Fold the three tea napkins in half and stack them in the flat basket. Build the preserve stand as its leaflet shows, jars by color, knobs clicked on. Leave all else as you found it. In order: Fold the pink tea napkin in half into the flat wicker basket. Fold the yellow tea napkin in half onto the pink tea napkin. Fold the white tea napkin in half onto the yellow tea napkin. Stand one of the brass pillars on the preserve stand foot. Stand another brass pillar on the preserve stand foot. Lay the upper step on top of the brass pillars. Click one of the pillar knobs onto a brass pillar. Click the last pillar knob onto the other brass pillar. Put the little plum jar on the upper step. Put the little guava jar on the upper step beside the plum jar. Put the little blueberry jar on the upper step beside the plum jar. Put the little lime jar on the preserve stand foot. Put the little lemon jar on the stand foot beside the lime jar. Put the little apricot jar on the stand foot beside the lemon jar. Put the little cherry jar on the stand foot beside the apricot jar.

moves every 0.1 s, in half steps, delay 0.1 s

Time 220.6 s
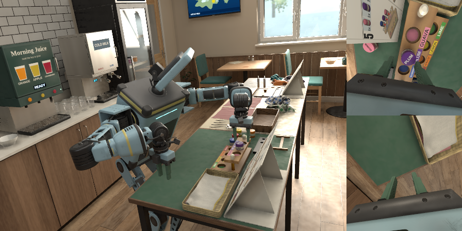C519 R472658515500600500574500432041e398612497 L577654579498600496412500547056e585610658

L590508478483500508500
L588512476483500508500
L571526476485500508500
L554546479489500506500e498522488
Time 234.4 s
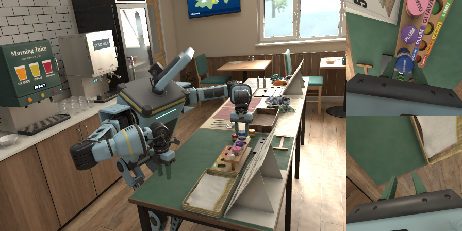C519 R472657515500600500574500432041e398611497 L578655594500600500412500547041e586610670

hold
hold
L498514502
L500524502
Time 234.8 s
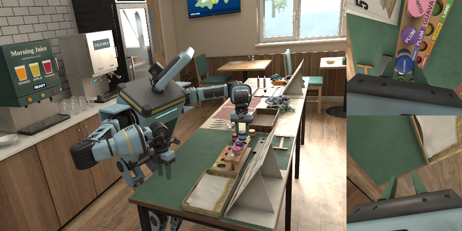C519 R472658515500600500574500432041e398611497 L578656594500600500412500547041e586611670

L500524502
L500520500
L500518500
L500516500
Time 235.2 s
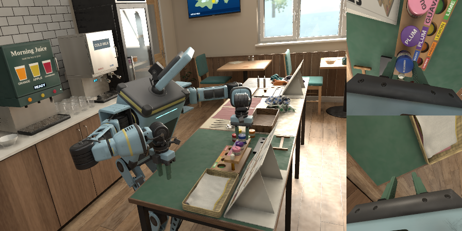C519 R472658515500600500574500432041e398611497 L578661594500600500412500547041e586613670

L500514500
L500512500
L500510500
L500508500
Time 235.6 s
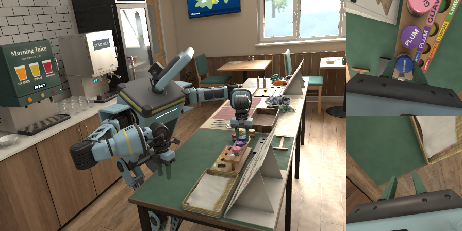C519 R472658515500600500574500432041e398611497 L578664594500600500412500547041e586615670

hold
L500504500
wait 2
L500502500500500500515
hold
